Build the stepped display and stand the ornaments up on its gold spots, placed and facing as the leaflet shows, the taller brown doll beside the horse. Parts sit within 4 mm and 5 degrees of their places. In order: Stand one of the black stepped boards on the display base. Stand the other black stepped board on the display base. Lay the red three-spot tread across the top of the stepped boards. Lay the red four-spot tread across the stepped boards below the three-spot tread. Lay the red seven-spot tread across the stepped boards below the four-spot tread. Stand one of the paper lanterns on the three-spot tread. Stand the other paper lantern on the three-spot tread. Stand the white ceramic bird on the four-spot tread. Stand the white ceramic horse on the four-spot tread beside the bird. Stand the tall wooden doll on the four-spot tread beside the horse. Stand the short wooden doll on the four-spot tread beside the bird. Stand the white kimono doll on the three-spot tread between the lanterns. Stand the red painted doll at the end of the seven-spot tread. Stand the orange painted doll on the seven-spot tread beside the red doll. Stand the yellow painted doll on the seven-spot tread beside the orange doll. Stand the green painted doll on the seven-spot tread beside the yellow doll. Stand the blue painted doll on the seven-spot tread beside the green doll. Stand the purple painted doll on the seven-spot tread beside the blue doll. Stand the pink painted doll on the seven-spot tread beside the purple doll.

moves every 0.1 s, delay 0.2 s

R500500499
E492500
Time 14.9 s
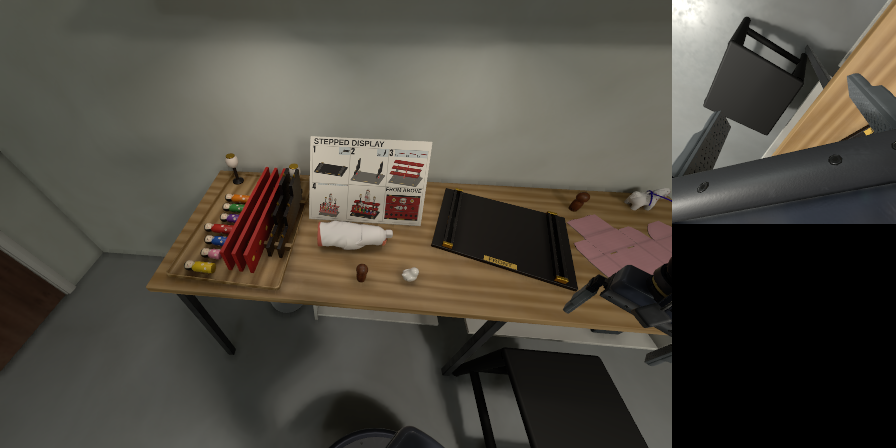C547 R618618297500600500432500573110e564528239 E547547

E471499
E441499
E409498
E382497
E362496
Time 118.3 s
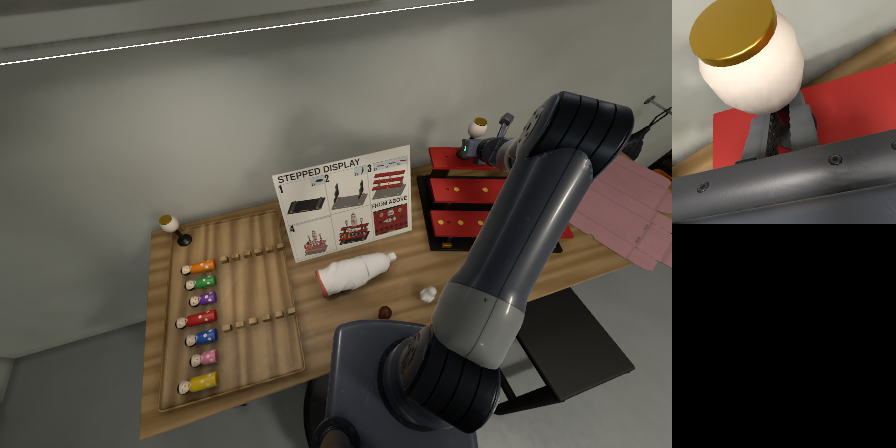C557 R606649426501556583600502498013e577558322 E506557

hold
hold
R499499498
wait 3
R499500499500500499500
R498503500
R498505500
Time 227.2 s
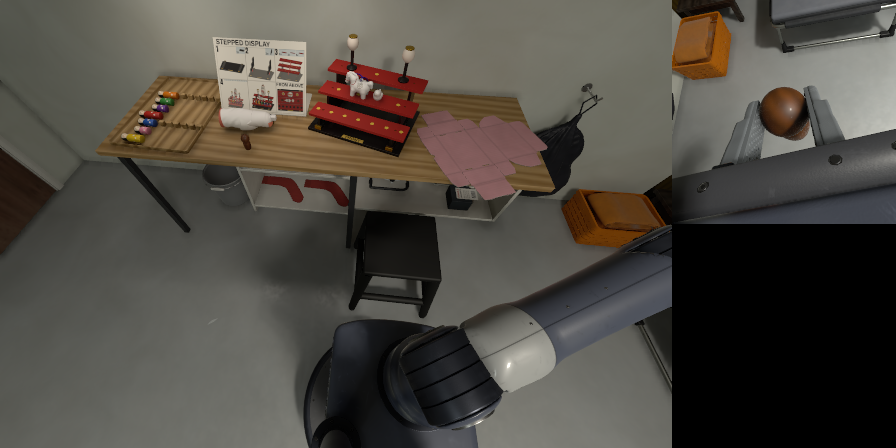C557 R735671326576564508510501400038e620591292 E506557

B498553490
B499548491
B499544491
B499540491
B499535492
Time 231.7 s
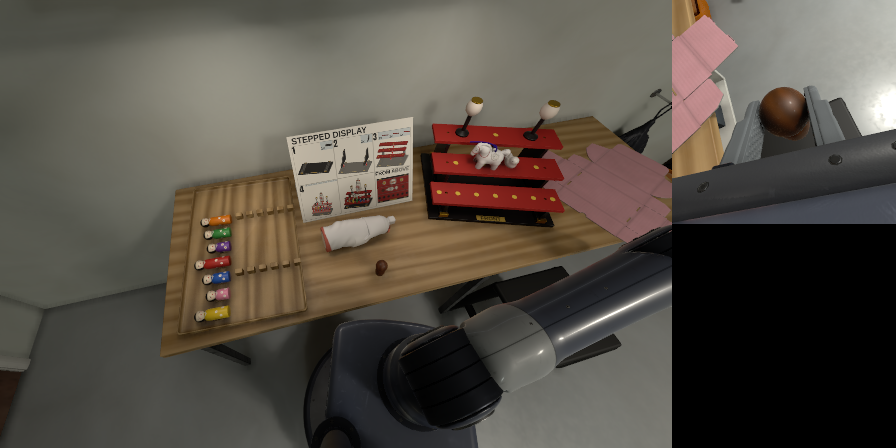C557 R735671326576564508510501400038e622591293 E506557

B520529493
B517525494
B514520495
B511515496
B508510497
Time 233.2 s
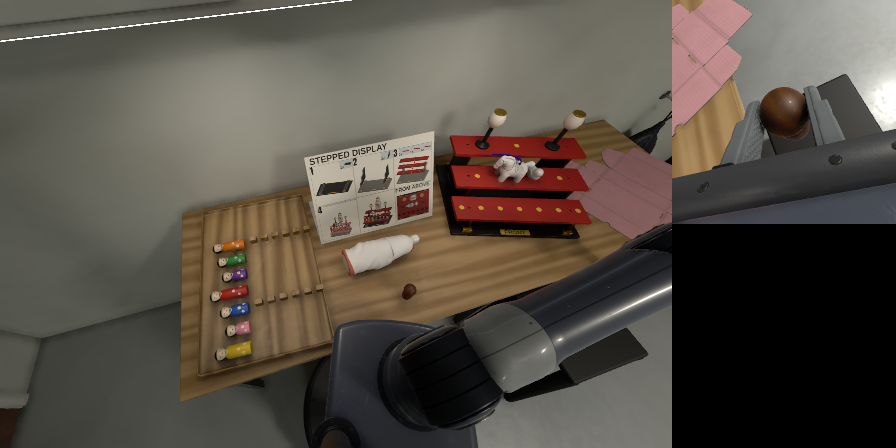C557 R733669326576564508510501401038e622587292 E506557

R457475504500496500500
R453476508500496500500
R451478512500496501500
R451482516500496501500
R451485520500496500500
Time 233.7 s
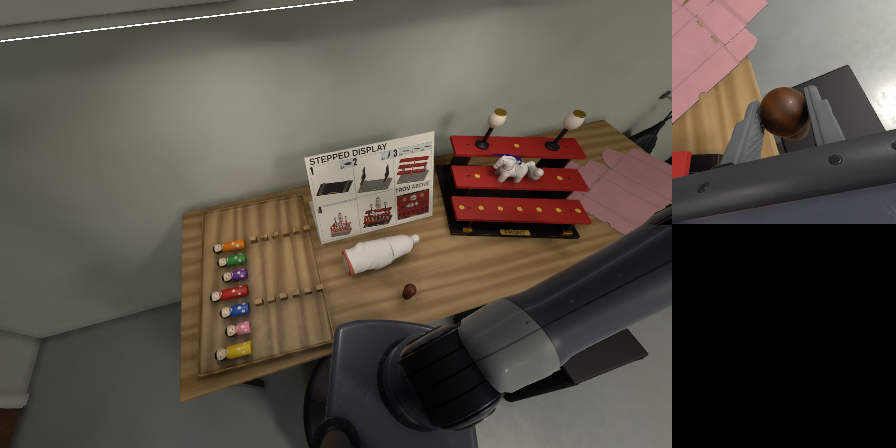C557 R711657329576564514517501401038e608561292 E506557

R453489524500497500500
R454492528500497500500
R455496530500496500500
R457498532500496500500
R458499533500496500500
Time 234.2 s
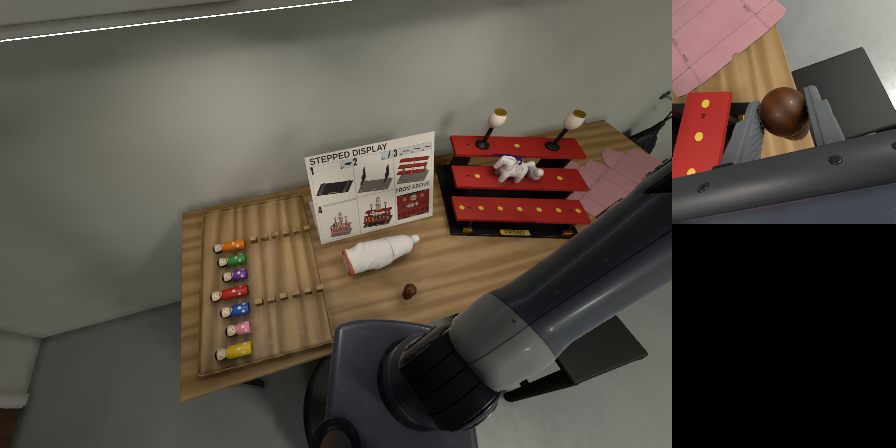C557 R685650341574564519524501403038e594549297 E506557

R457499534500496500500
R458500533500496500500
R458499533500496500500
R458499533500496501500
R458499534500496501500
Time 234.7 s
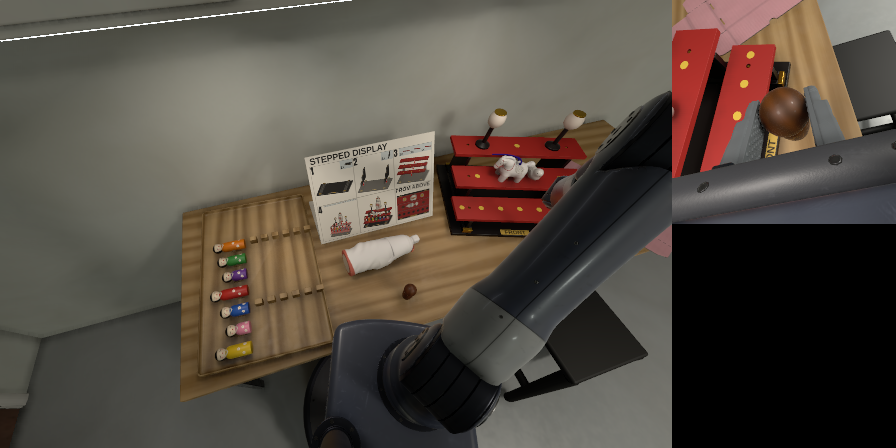C557 R662650359573564524531500405038e583547306 E506557

R459500535500496500500
R460500537500496500500
R463500539501496500500
R466499540501496500500
R471499543500496500500
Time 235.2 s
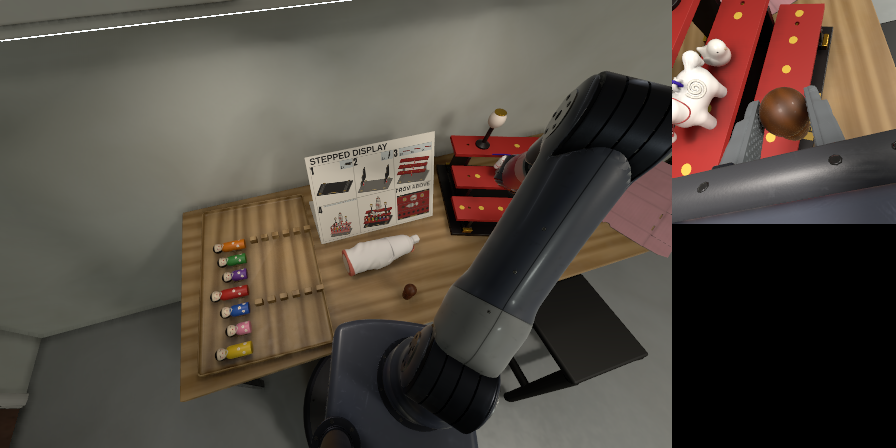C557 R639650379570565529538500407038e572548315 E506557

R475500546500496500500
R481500549500496500500
R488500546500496500500
R493505538501497500500
R497510529501497500500
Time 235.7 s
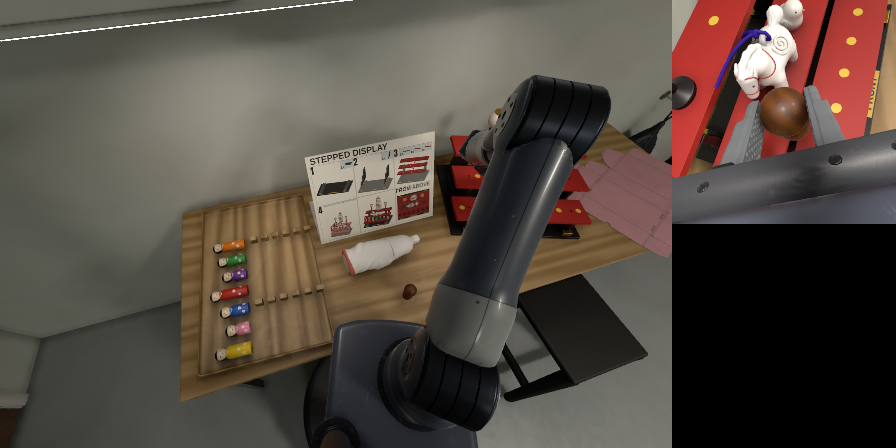C557 R626650402569565533544500410038e566554324 E506557

R499512515
R500512505
R500507500
hold
hold
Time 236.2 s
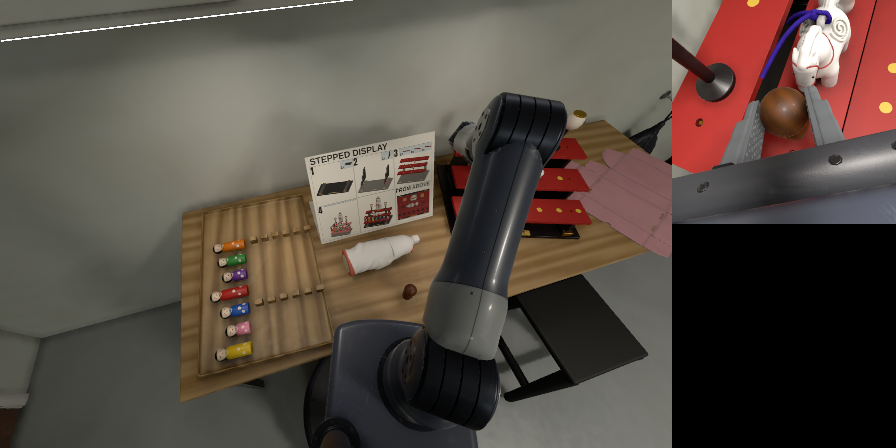C557 R624656415567565536547501412038e566564331 E506557

hold
hold
R501499499
R502499498
hold
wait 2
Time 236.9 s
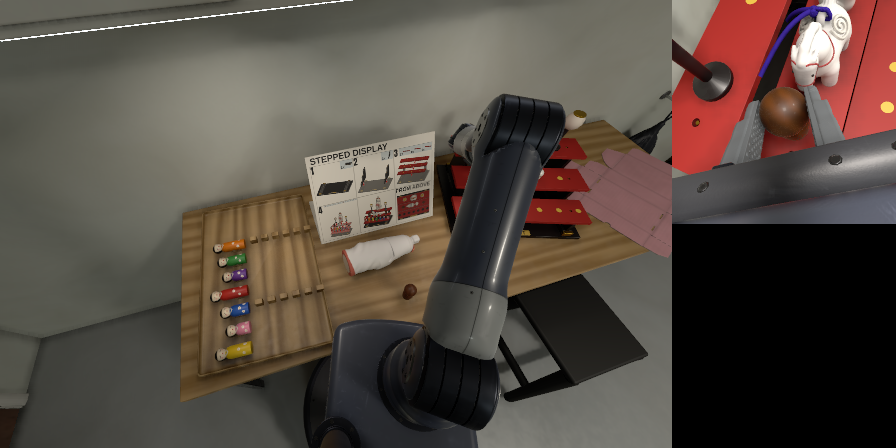C557 R625657415567565536547501412038e566564331 E506557

R499502499
R498506499
R499508499
R500507499
R500503499
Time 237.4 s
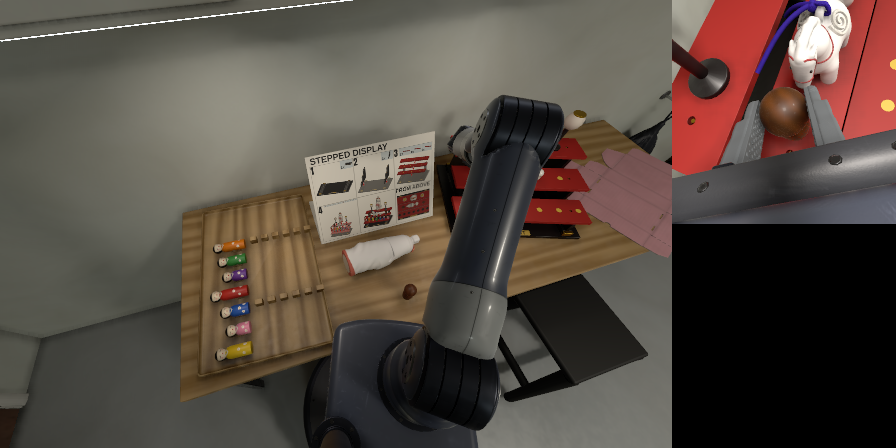C557 R624659415567565536547501412038e566565332 E506557

hold
hold
R500501499500500501522
R500500499
hold
R500498499
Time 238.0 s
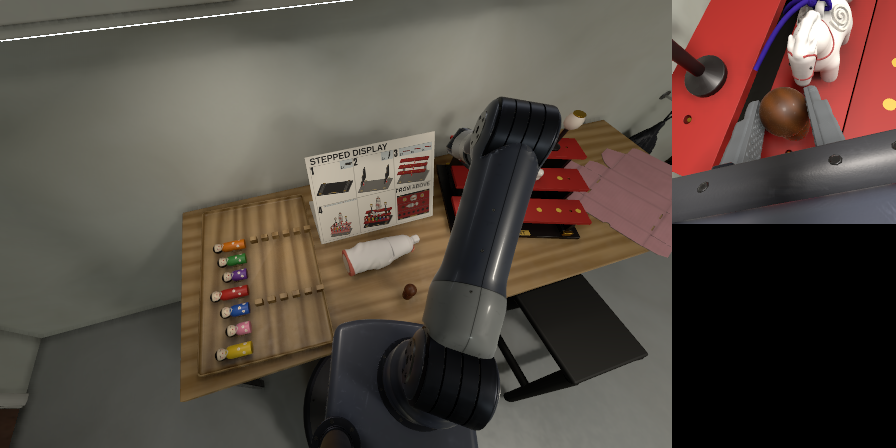C557 R624660415567565537547501412038e566566332 E506557

hold
hold
hold
hold
R495494496
R488489493
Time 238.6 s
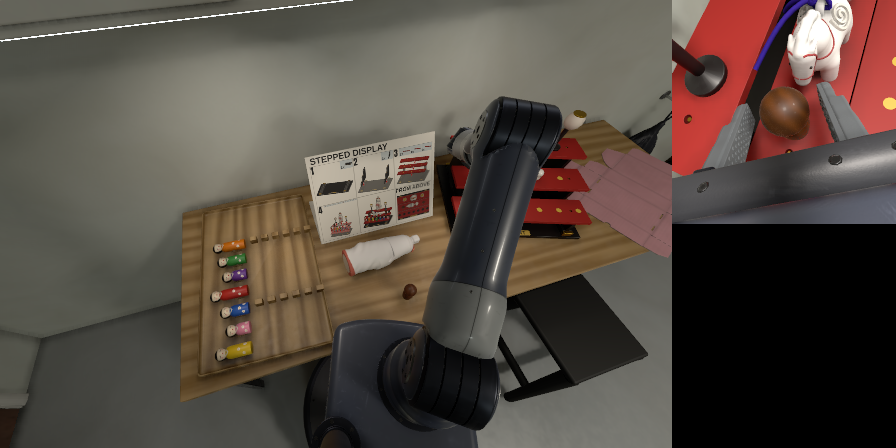C557 R624660415567565537547501412060e566566332 E506557

R482482490
R477478487
R471476482502501502500
R468477475505501505496
R468481469508501510500
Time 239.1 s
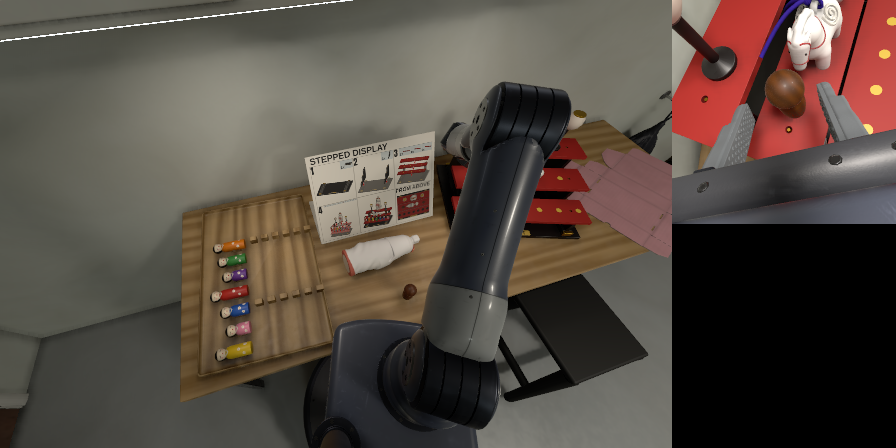C557 R615651410567565537547502412060e562558328 E506557

R470487464510502513500
R473493461511502515500
R476498460510502516500
R479502458508502516500
R482505457507502517500
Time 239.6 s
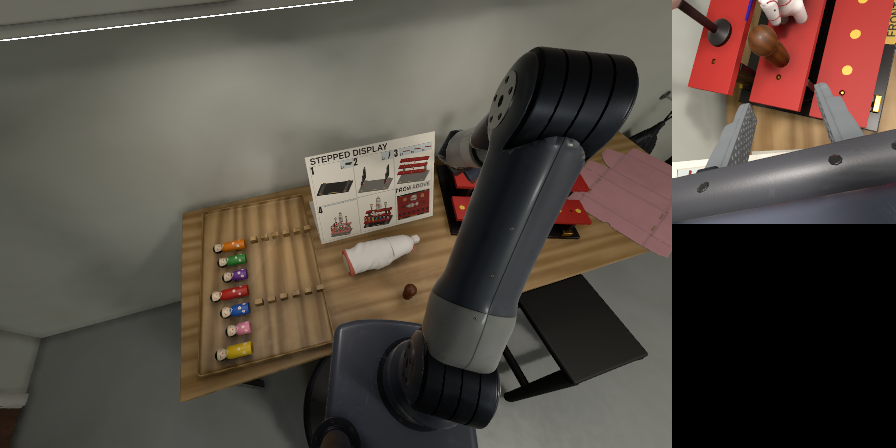C557 R598644390551571548541529413056e555538308 E506557

R486509455505502518500
R490512456503501517500
R495510469502501512500
R498507482500501507500
R499506489499500504500
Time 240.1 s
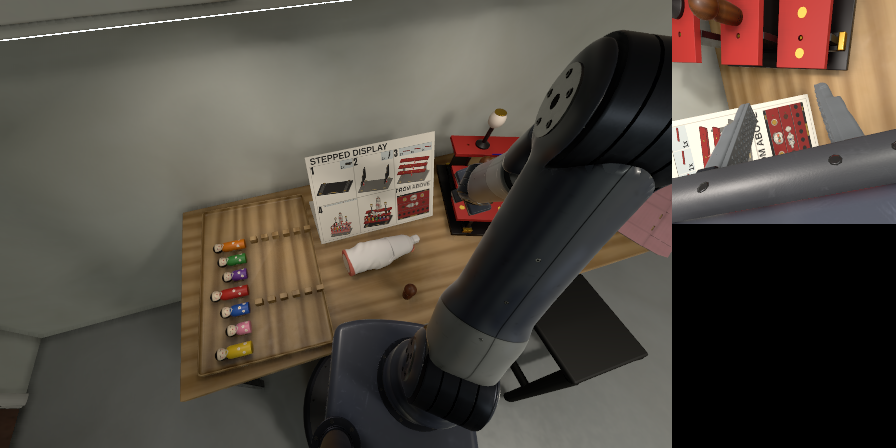C557 R591648368531579553527546415056e557530295 E506557

R499505490500500504500
R500504491500500504500
R500503491500500504500
R499503490500500504500
R499504490499500504500
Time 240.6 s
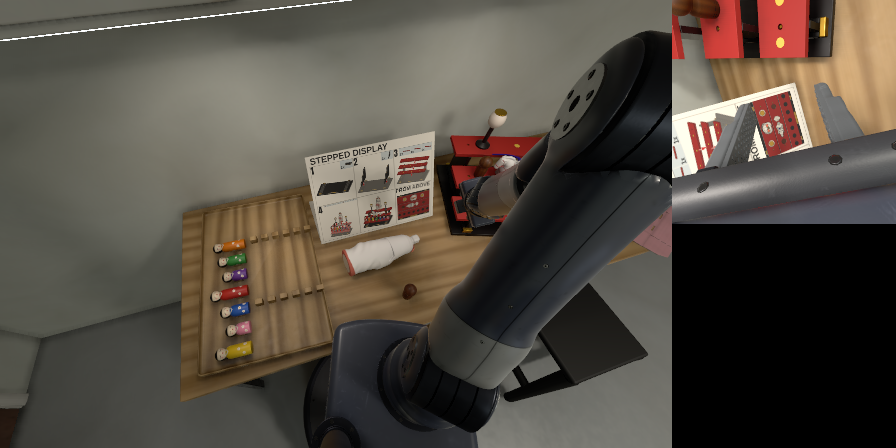C557 R591650363525581553523548415056e558530293 E506557

R499504490499500504500
R499507482498500508500
R498512470497500514500
R498515463496500517500
R497514462495500517500
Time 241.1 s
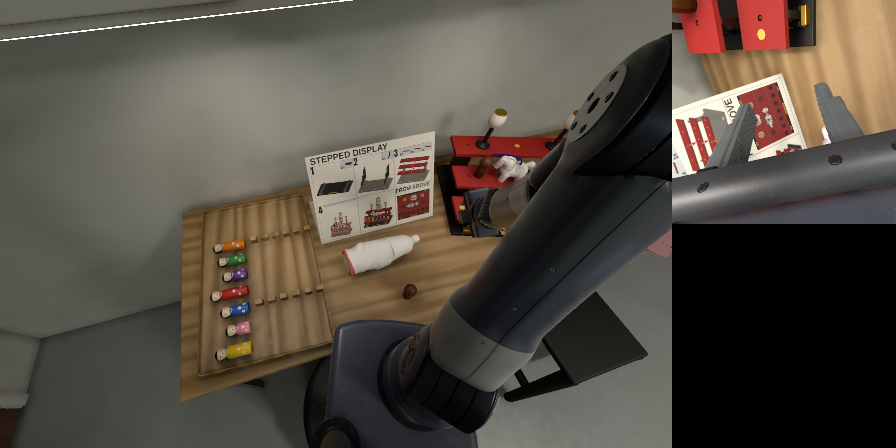C557 R590653356516584552518549415056e560530291 E506557

R497512464494500517500
R497510466494501518500
R497508469494501518500
R497507471493501517500
R497506473492501516500
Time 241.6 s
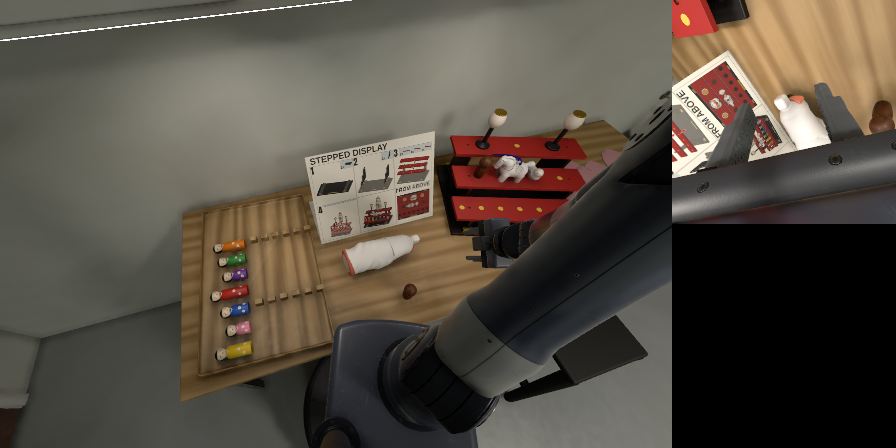C557 R588660336487589543501544410056e570531286 E506557

R497505474492501516500
R496506475492501516500
R495507478491501516500
R491509482491501516500
R488512485492501516500
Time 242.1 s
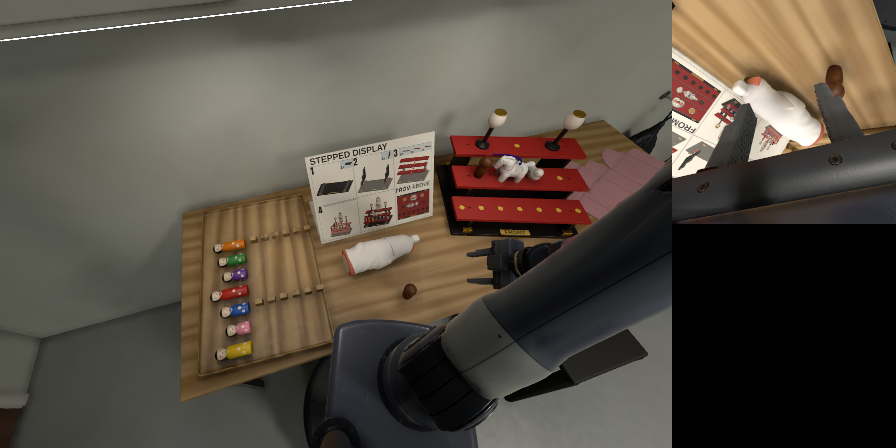C557 R586664321457586529487526404056e583536285 E506557

R484515488492501516500
R479518492493501516500
R474520496494501516500
R470522498494501516500
R469523500495501512500
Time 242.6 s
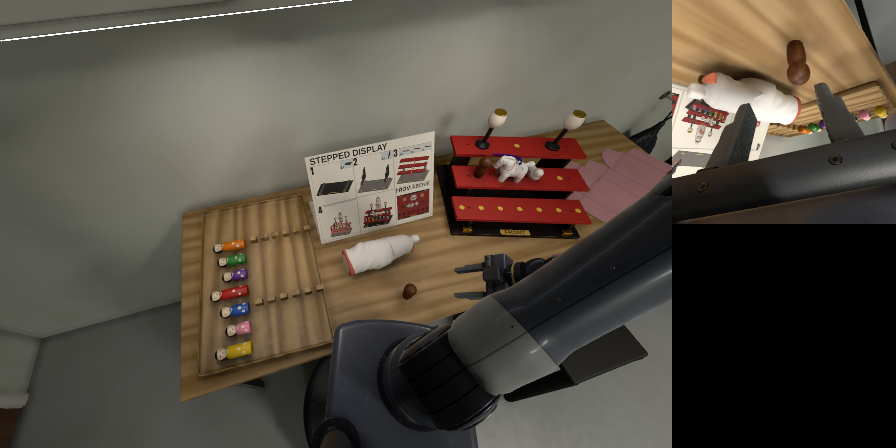C557 R576672315433572519480507402056e597549292 E506557

R473522503498500506500
R478518503499500502500
R485512502
R491506501
hold
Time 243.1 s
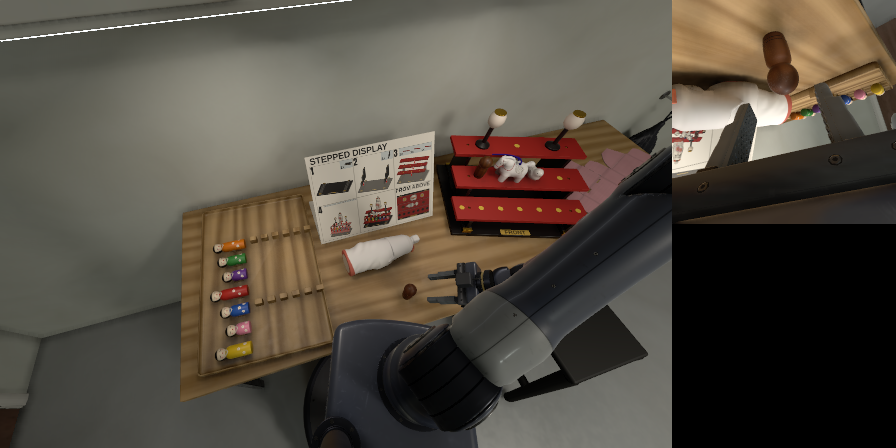C557 R564683316425564516479499402056e603560301 E506557

hold
R500500500
hold
hold
R500501501
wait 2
R498500500
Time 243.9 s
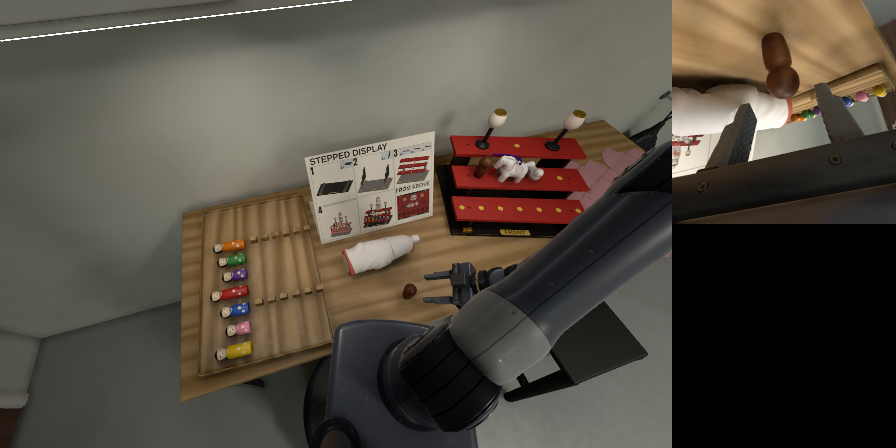C557 R562684316425564516479499402056e602562303 E506557

R495504500
R491508501
R487512502501500501500
R485514503
R485513503
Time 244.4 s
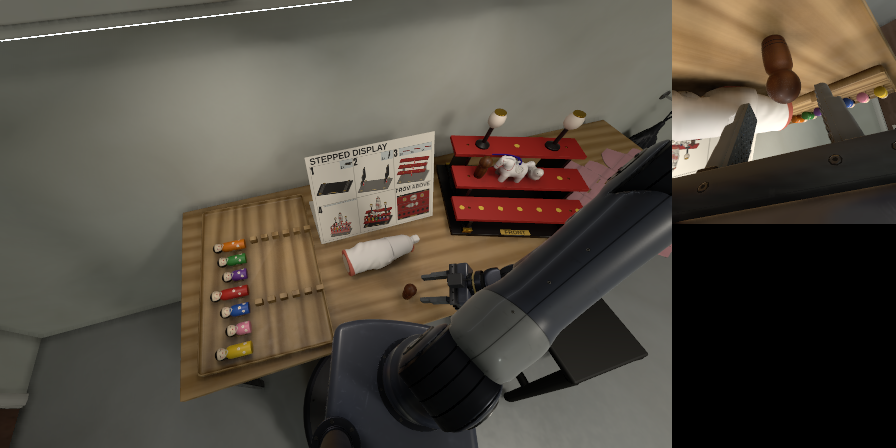C557 R560686317425564516479499402056e603566307 E506557

R486511503
R489509502
R492506501
R495503500
hold
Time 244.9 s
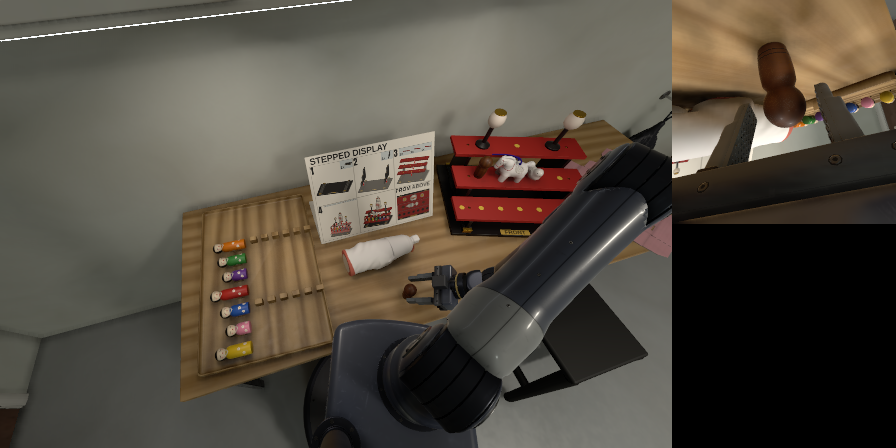C557 R553693318425564516479500402056e602571312 E506557

hold
R500500499500500500460
R500500499500500500460
R500500500500500500460
R500499500500500500460
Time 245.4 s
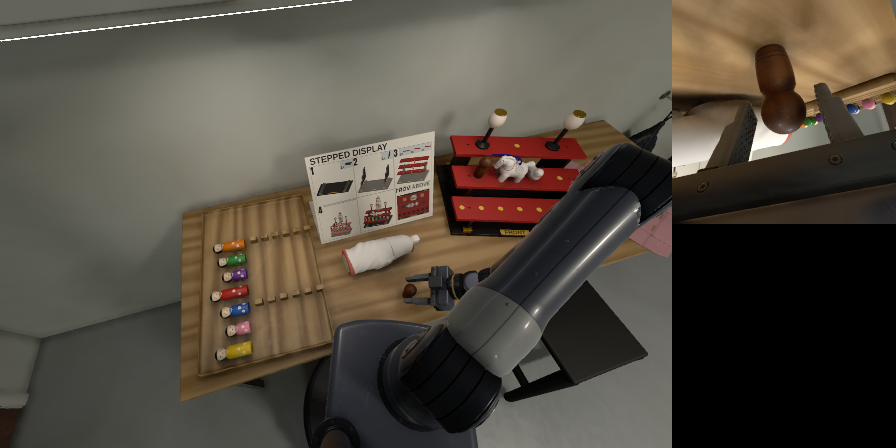C557 R552694318425564516479500402046e602572313 E506557

R500499500500500500463
hold
hold
R500500499
hold
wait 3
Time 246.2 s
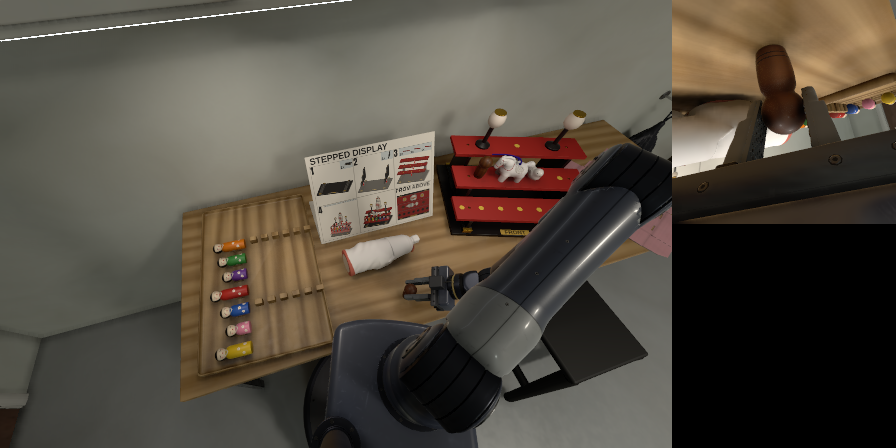C557 R552694318425564516479499402034e602572313 E506557

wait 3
R499491499
R499482500
R501477501501501500500
R504473504501503500500
R509466509502507500500
R514462515503511499500
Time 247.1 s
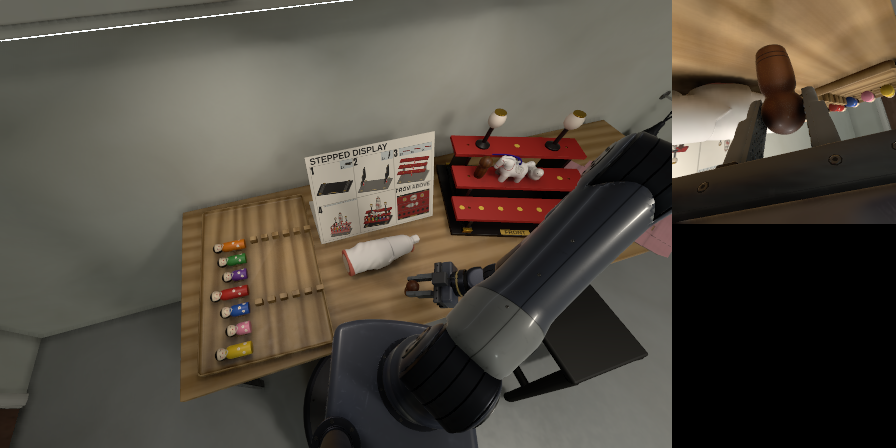C557 R552684319425564518477500403034e598562309 E506557

R519461519504515499500
R523462523504517498500
R526466525505518498500
R528469527506518497500
R530472527506517497500
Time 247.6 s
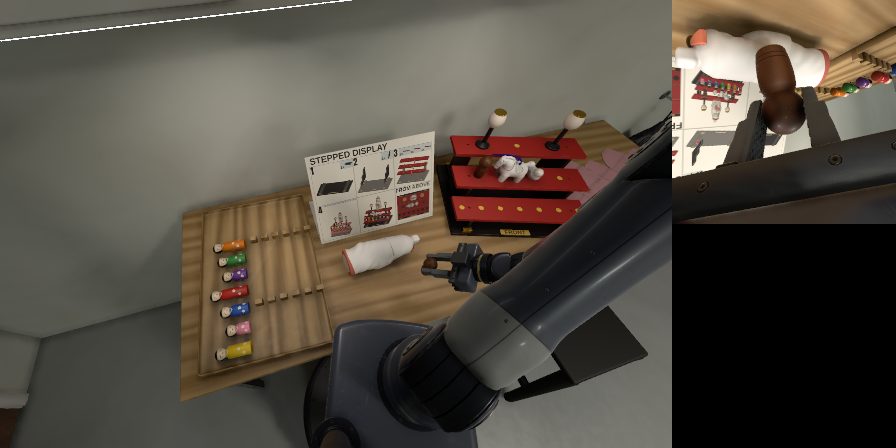C557 R562666329434564539454507412034e590546297 E506557

R532474528506517497500
R535478530506518497500
R537480531506518497500
R539481532506517497500
R540482533506517496500
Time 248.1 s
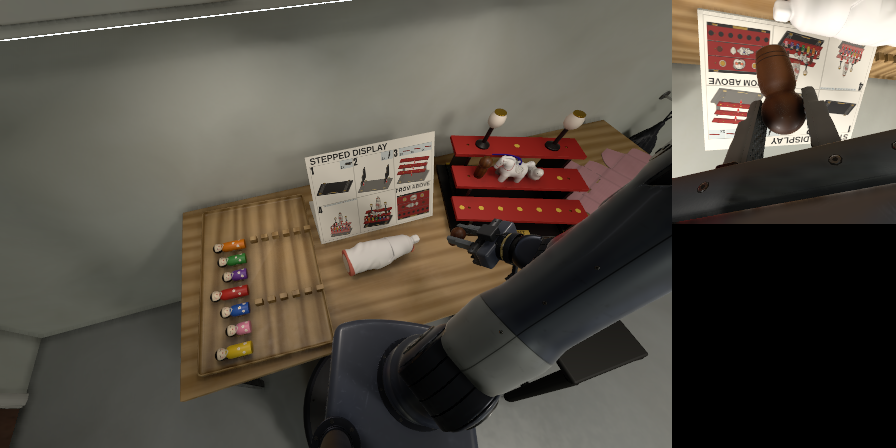C557 R580652345455561565428519433034e582537288 E506557

R542484533505518496500
R544485534505518497500
R545486533505518497500
R545486533506518497500
R544486533506518497500
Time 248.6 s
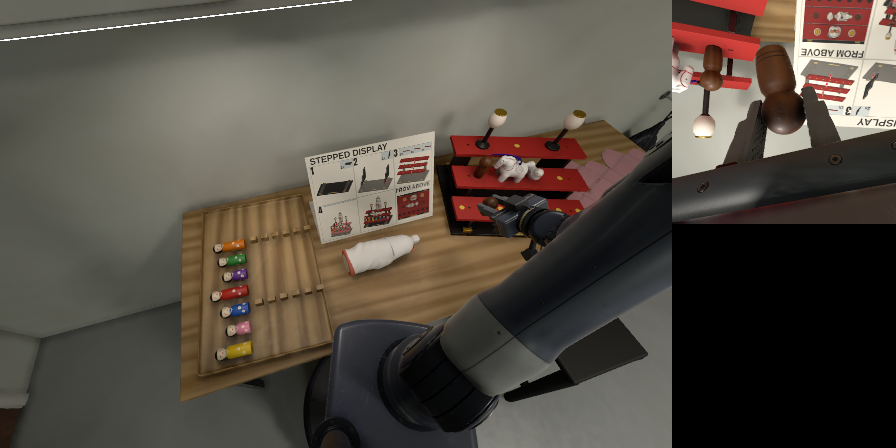C557 R603642364483556581412529462034e580536289 E506557

R545486533505518497500
R545486532504518497500
R546485531504519497500
R546485530504519497500
R546484529504519497500
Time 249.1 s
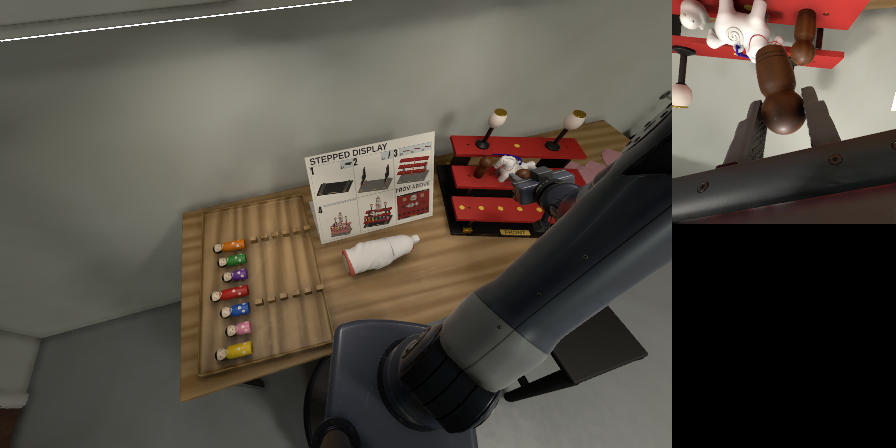C557 R628635382514548587406535496034e582539294 E506557

R546484528503518497500
R548483526502519497500
R549486525501519499500
R547491522500518501500
R532496515500512502500
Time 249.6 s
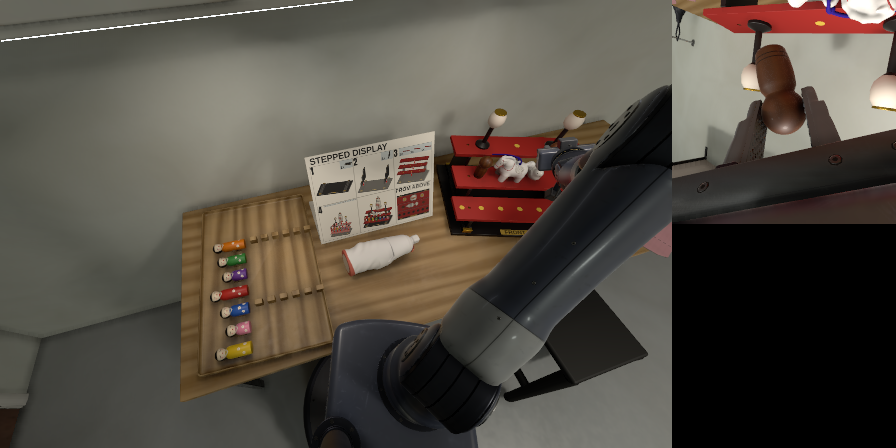C557 R656625399548542577414538533034e584547305 E506557

R518499507500507502500
R512500503500504501500
R510501503500503501500
R511501503500504501500
R511500503500504502500
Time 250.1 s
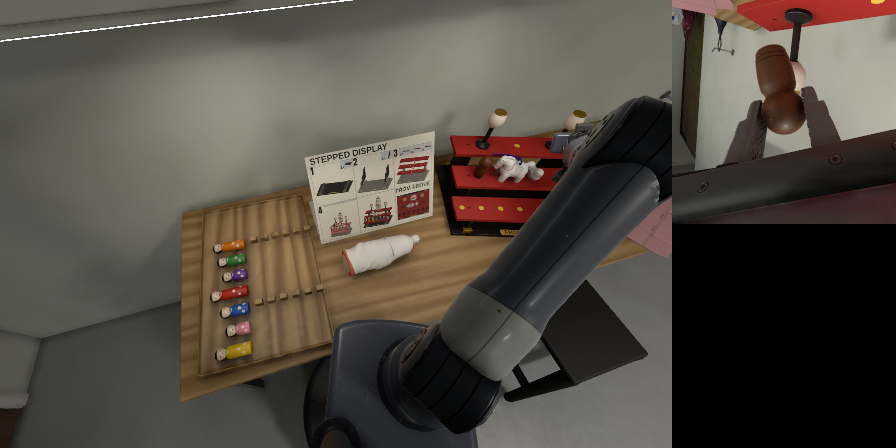C557 R667625404557544569418535545034e588553310 E506557

R509501503500503502500
R509502504499503502500
R511500504500503503500
R520507506501506506500
R532516510501509510500
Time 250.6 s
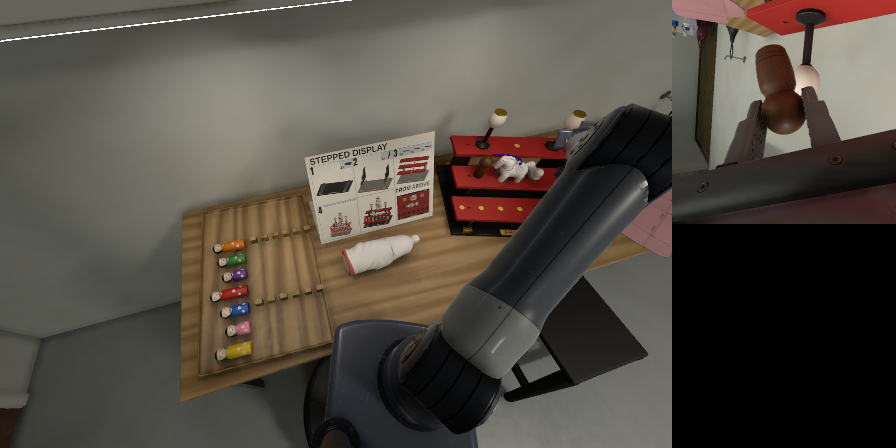C557 R672626407560546565420533551034e589557312 E506557

R536526512502510514500
R532531510503509516500
R526535507504507515500
R520539505504505514500
R512537502503503511500
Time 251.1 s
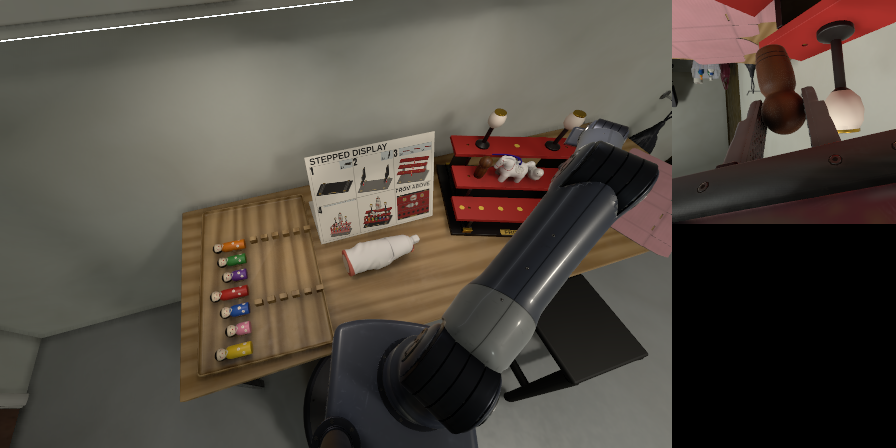C557 R689639412557558558424512563034e599576318 E506557

R506533500502502506500
R502524499
R500518499501500500500
R499508500
R499502499
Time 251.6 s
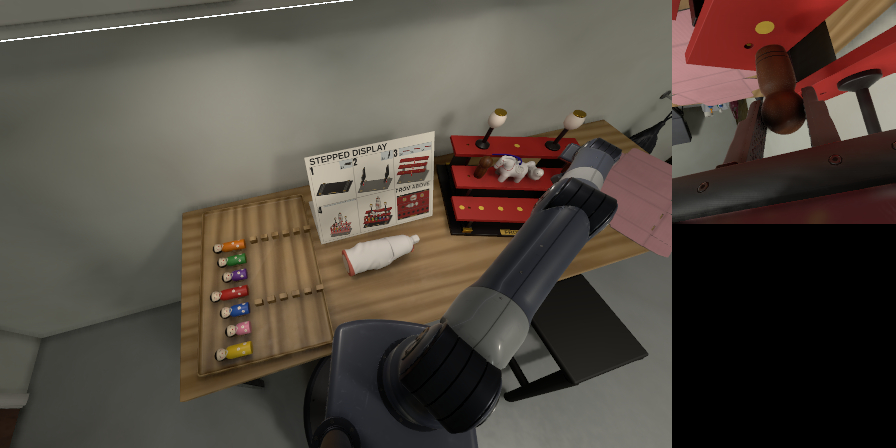C557 R694658413551563558426499567034e606599321 E506557

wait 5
R499498499
hold
hold
R499500499499500501500
R499502499498500502500
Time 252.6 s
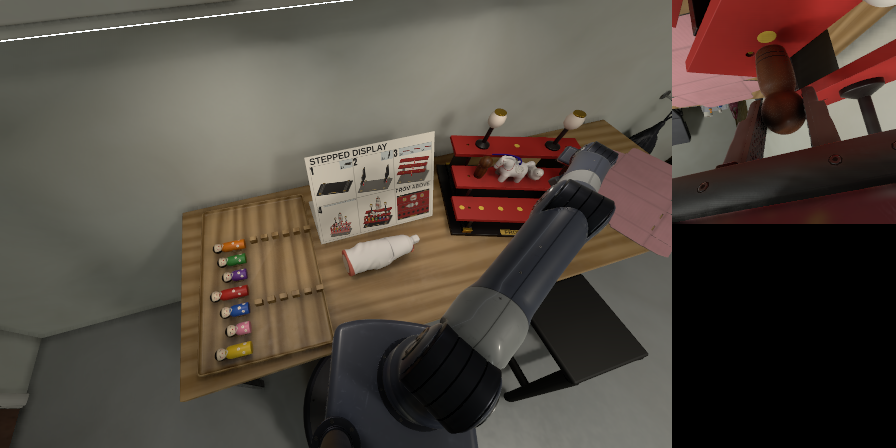C557 R694659413551563558426499567034e606599321 E506557

R498504499498500502500
R498505499
R499505499500500501500
R500505499
hold
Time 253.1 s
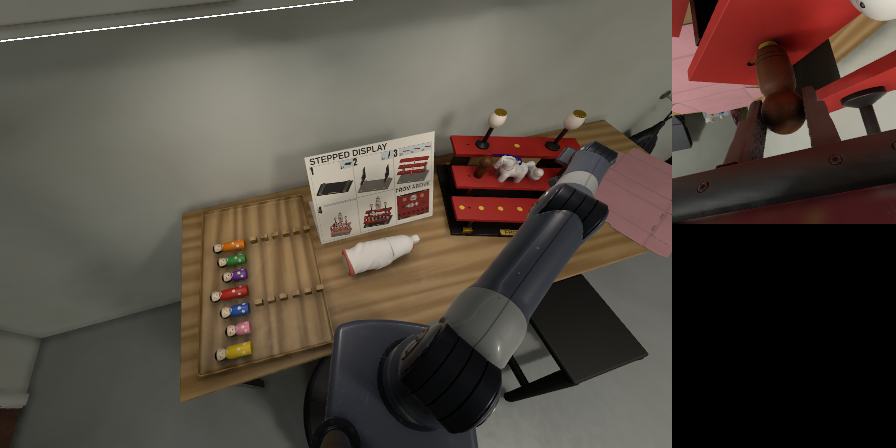C557 R693661413549566556426499567034e606603321 E506557

hold
hold
R499499499500500500522
hold
hold
R499498499
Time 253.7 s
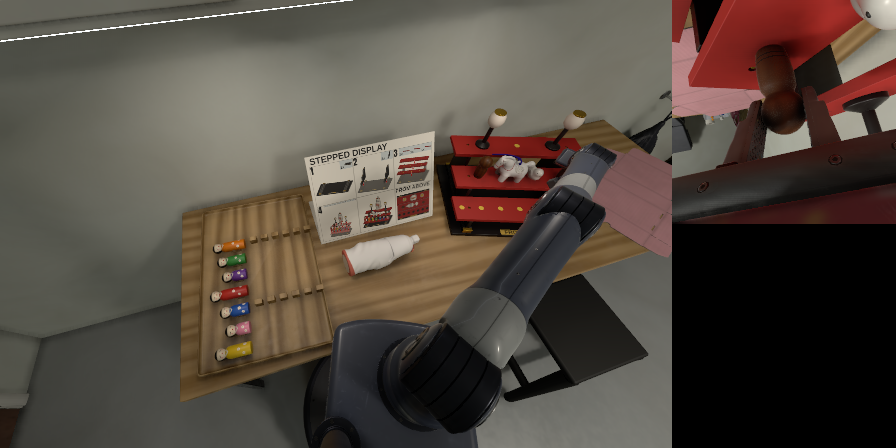C557 R694662413549566556426498567041e607604321 E506557

hold
hold
hold
hold
hold
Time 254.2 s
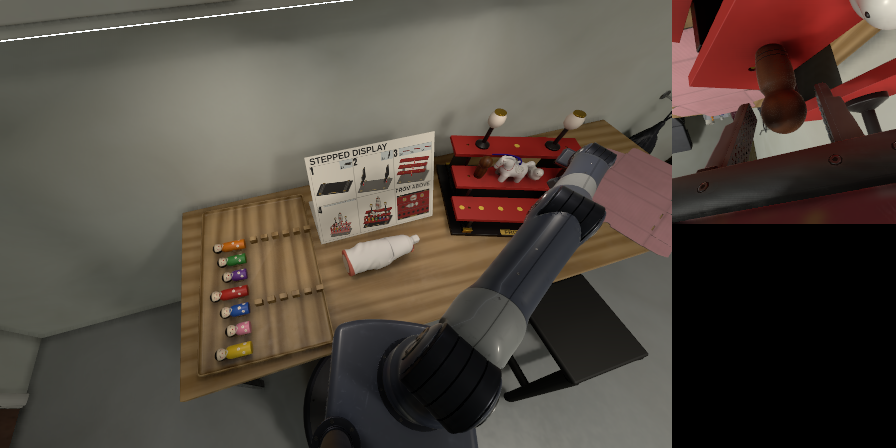C557 R693662413549566556426499567056e607604321 E506557

hold
R498496497
R496494495
R493490492
R489486488
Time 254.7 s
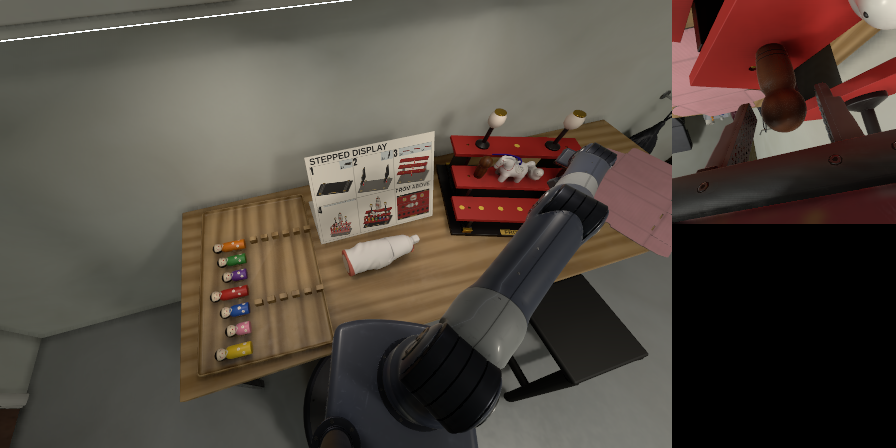C557 R693661412549566556426498567056e606601321 E506557

R485479483
R480473478499499500540
R473470475495494500540
R468471473492488500540
R465474474491484501540
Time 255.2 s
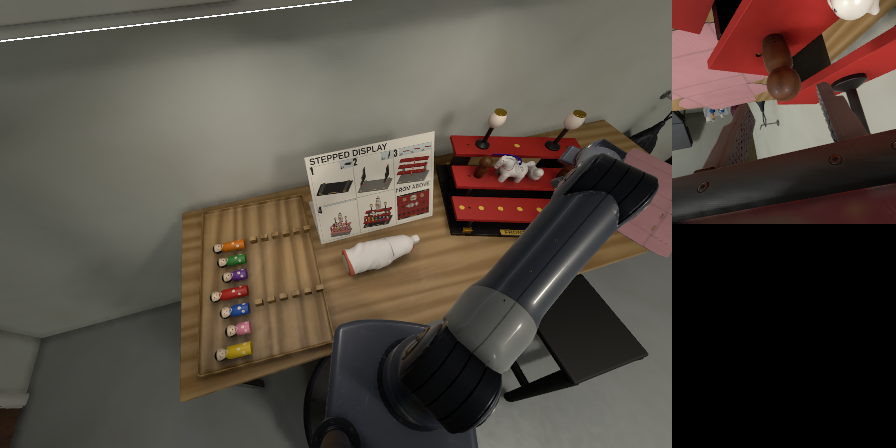C557 R685651404549567556425500566064e603581317 E506557

R463475475492483501532
R461478477493482500500
R460480478494482499500
R460484480494482499500
R459486482495481499500
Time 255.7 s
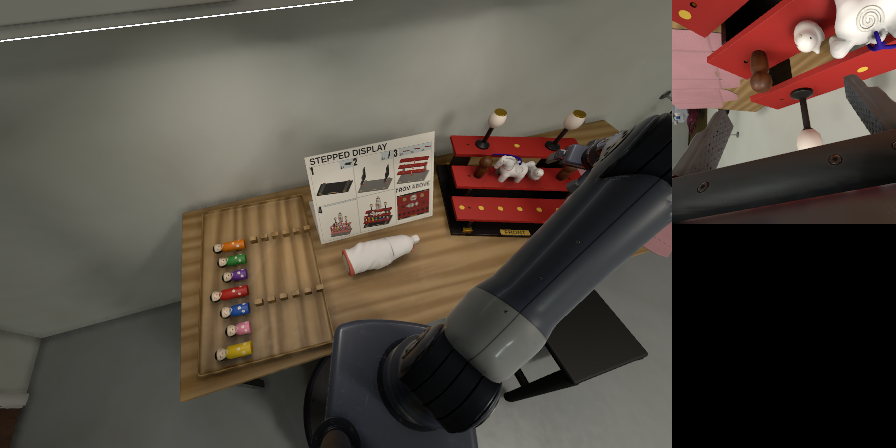C557 R664637390531575559408509537109e592553304 E506557

R458489485495481499500
R458492487495482499500
R459496489496482499500
R459498490496482498500
R459499492496482498500
